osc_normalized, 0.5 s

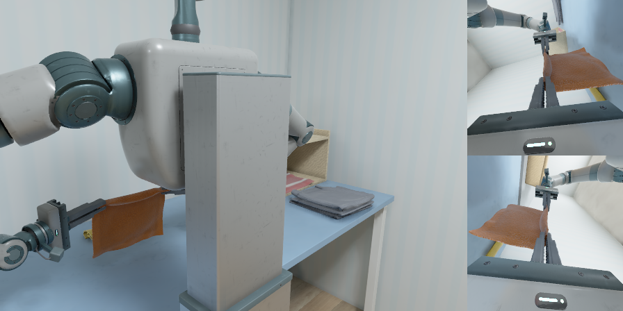R 330 -114 216, 32 95 7, -15 -2 99, 5. L 334 102 217, 28 -96 9, 15 -5 -99, 5. Base. Camera -556 467 563, 68 -70 -22, -71 -70 1

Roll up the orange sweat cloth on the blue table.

[0.006, 0.000, 0.011, -0.001, -0.108, -0.006, 0.93, 0.002, -0.001, 0.007, 0.004, -0.118, -0.002, 0.93, 0.000, 0.000, 0.000]
